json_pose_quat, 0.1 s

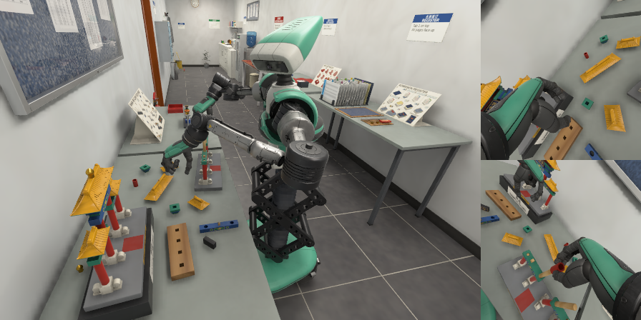R 380 10 273, 1 3 -100, 79 61 2, 13, tips 16 32 125, 24 59 126, 7 61 125, -10 43 56, -22 42 51. L 419 299 224, 0 0 -100, -100 10 0, 37, tips 15 -21 124, 24 -72 125, 7 -73 126, -10 -41 66, -21 -39 59. Base. Camera 191 985 672, 2 -87 -50, -100 -4 3
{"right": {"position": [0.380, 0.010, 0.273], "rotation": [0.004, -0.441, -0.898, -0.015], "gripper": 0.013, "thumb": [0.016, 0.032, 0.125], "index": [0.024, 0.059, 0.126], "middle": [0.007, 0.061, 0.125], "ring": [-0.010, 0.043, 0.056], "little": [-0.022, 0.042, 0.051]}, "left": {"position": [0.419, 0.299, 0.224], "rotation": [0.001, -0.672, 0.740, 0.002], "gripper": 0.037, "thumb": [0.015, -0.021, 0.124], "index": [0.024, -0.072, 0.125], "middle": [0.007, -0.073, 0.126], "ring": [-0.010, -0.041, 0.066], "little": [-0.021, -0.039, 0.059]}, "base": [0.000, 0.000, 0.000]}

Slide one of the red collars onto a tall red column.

{"right": {"position": [0.380, 0.010, 0.268], "rotation": [0.003, -0.441, -0.898, -0.019], "gripper": 0.000, "thumb": [0.017, 0.044, 0.121], "index": [0.022, 0.052, 0.124], "middle": [0.006, 0.056, 0.123], "ring": [-0.011, 0.042, 0.056]}, "left": {"ring": [-0.010, -0.040, 0.065], "little": [-0.021, -0.039, 0.060]}, "base": [0.000, 0.000, -0.001]}
